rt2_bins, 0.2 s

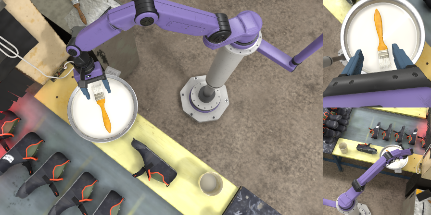R 521 -314 163, 26 37 -89, 82 -57 0, 71. Camera 598 60 1108, -18 -14 -97, -60 80 -1

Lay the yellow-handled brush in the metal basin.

0 108 133 153 128 128 128 5
